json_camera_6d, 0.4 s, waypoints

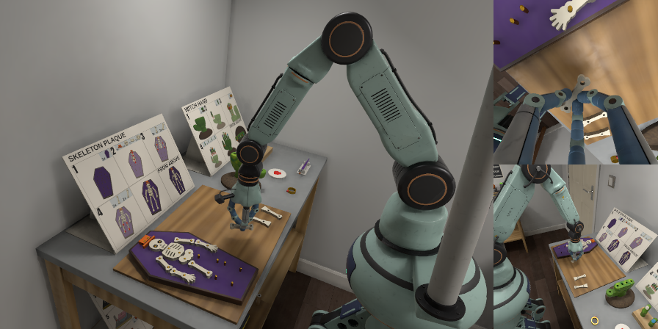R -12 177 994, -11 87 47, -5 -48 88, 7, tips 0 -16 146, 8 7 144, -5 7 145. Base. Camera 695, 11 -88 -47
{"arm": {"position": [-0.012, 0.177, 0.994], "rotation": [-0.993, -0.067, -0.097, -0.053, -0.480, 0.876], "gripper": 0.007, "thumb": [0.000, -0.016, 0.146], "index": [0.008, 0.007, 0.144], "middle": [-0.005, 0.007, 0.145]}, "base": [0.000, 0.000, 0.000]}

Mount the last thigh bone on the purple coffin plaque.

{"arm": {"position": [-0.082, 0.213, 0.911], "rotation": [-0.985, -0.155, 0.078, 0.141, -0.451, 0.881], "gripper": 0.000, "thumb": [0.000, -0.005, 0.142], "index": [0.002, 0.001, 0.140], "middle": [0.003, -0.002, 0.139]}, "base": [0.000, 0.000, 0.000]}
